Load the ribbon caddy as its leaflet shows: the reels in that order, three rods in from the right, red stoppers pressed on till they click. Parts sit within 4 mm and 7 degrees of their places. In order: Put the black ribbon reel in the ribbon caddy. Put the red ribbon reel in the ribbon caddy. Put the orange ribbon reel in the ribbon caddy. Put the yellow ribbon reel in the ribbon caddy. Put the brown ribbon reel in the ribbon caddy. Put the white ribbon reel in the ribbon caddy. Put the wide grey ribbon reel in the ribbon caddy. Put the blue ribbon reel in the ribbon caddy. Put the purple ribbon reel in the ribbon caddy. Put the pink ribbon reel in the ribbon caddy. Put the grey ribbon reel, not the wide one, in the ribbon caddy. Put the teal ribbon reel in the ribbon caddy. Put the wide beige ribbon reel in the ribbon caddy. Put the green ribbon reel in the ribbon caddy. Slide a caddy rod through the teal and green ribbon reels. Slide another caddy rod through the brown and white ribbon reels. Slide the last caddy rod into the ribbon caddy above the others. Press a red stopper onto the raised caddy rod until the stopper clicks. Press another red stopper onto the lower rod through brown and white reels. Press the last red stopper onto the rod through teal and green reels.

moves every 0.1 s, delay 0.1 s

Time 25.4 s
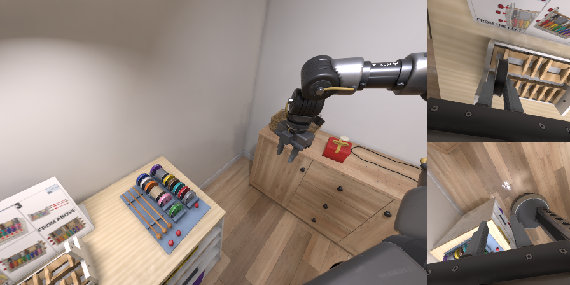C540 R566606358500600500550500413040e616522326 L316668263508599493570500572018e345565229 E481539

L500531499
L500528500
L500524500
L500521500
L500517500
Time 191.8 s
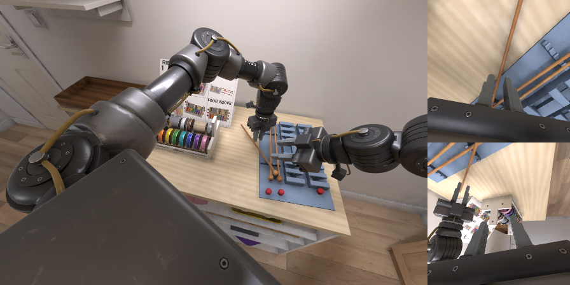C550 R550601328448569551451526417040e629538250 L552644374502600492595500532018e497548363 E540550

hold
L500500500
hold
hold
L501508500500500499500
L502517499
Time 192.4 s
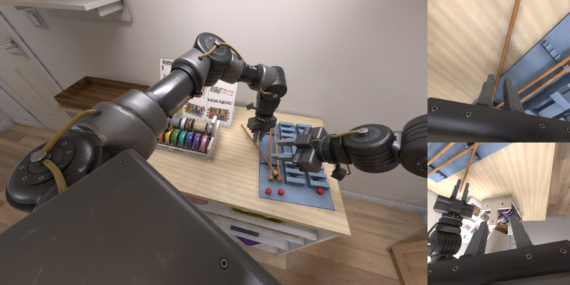C550 R550601328448569551451526417040e629538250 L553645374503600492595500531018e498549362 E540550

L501521499
L501519498
L501515498
L500511498
L500506499
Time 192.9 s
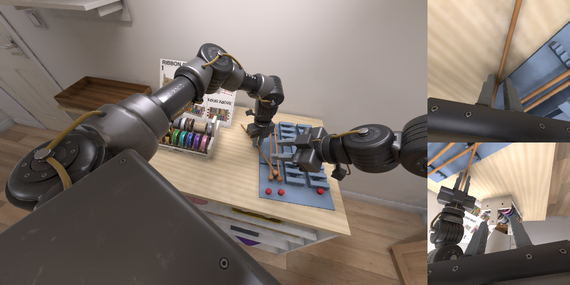C550 R550601328448569551451526417040e629538250 L553654374503600492595500531018e499555362 E540550

hold
L500500500
L500499500500500500482
hold
L500500500
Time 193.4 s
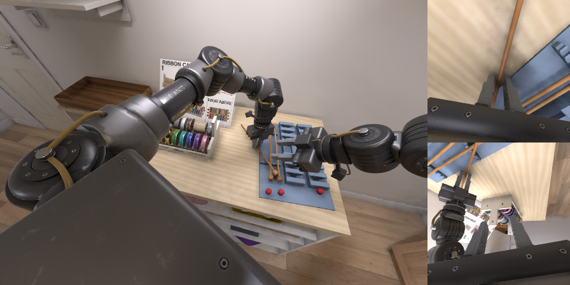C550 R550601328448569551451526417040e629538250 L553655373503600492595500531017e499556362 E540550

hold
L500499500
L500492500
L500484501e498487502
L499476501e496481503
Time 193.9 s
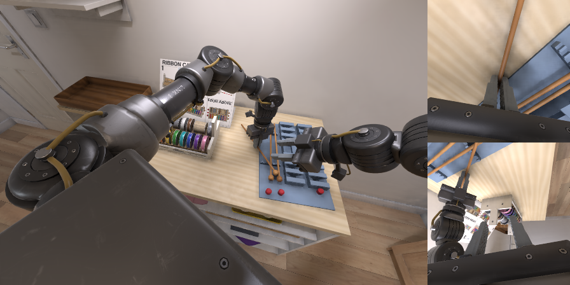C550 R550601328448569551451526417040e629538250 L553654373503600492595500531007e499555362 E540550

L499472501e496477502
L499474501e496480502
L499481502e497488501
L500489501
hold
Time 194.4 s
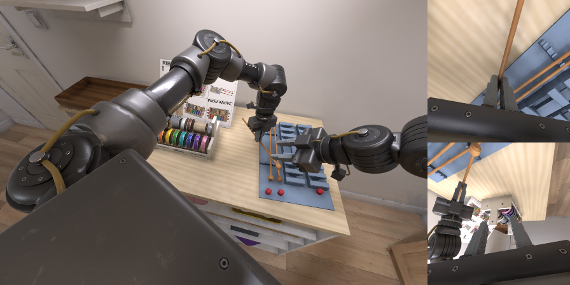C550 R550602328448569551451526417040e629538251 L553643374503600492595499531007e497547363 E540550

hold
hold
L499488500500497500500
L498475499501493500500
L493460498501488501500
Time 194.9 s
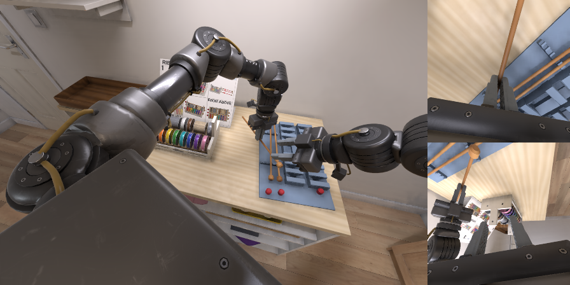C550 R550601328448569551451526417040e629538250 L553638374503600492594499534007e495543363 E540550

L486453494501484502500
L477451490501481502500
L470457487502480502500e466466505
L460465483502480502500e460465504
L453473480501481502500e456469503
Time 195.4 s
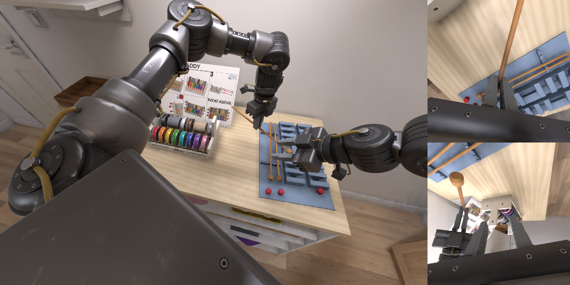C550 R550601328448569551451526417040e629538250 L545618371503600496582499557007e484531365 E540550

L448483477501482502500e453476503
L446490476501483502500e454485503
L446495476500484502500e455493503
L450497478500486502500
L460499482500489502500
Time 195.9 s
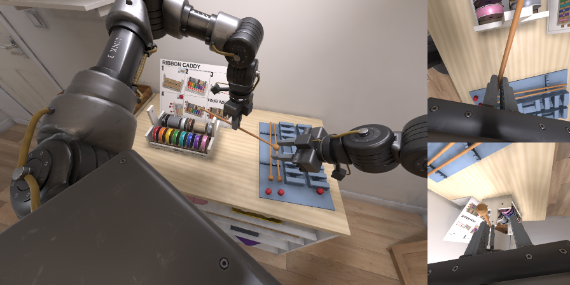C550 R550601328448569551451526417040e629538250 L517610359502600500558499581007e457521367 E540550

L472499487500492501500
L486500493500495501500
L495500498
hold
hold
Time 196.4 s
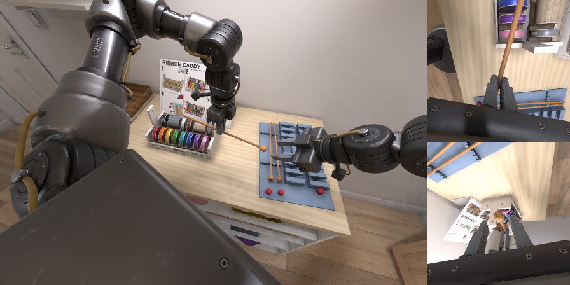C550 R550601328448569551451526417040e629538250 L507609355500600501550499587007e451521367 E540550

hold
B500500505
B500500518
L499500500 B500500536
R498500501 B500500551
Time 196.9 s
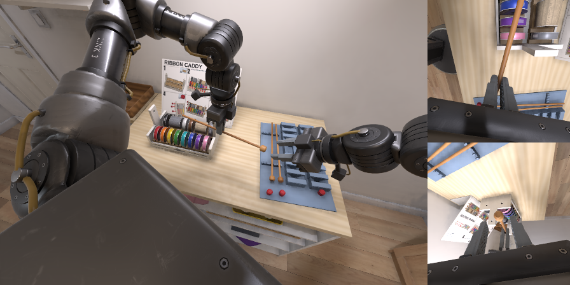C550 R549601328448569551451526417040e629538251 L507609355500600501550499587007e451521368 E540550

B500500559
R497500501 L497500500 B500500559
B500500552
B500500538
L503499499 B500500520
